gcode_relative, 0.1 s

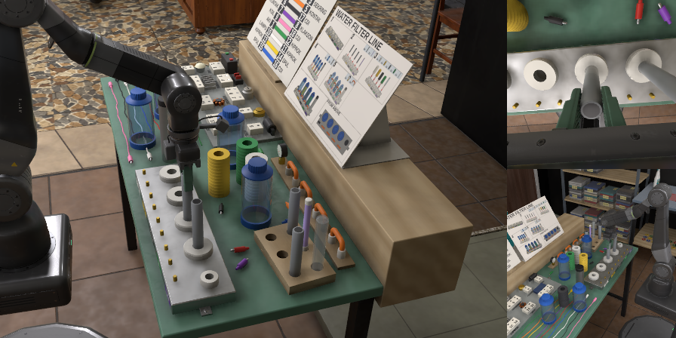R 461 -31 153, 1 0 -100, 7 -100 0, 24. Base. Camera 330 -1166 957, 21 80 -56, 97 -23 2

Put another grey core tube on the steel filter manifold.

G91 G1 X-0.2 Y-0.1 Z-1.6 A0.0 B0.0 C0.0 S19.2
